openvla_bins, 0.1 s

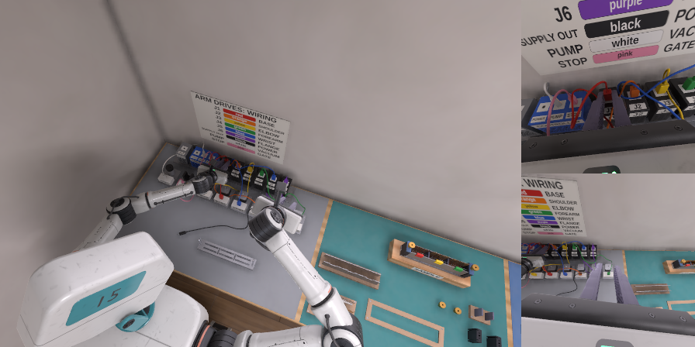R 86 96 917, 29 -9 95, 87 44 -23, 27. L -166 -52 1378, 27 -38 88, 94 32 -15, 17. Base. Camera 1274, 3 -51 -86

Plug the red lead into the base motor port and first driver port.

128 128 128 128 128 128 54 128 128 128 128 128 128 0 128 128 128
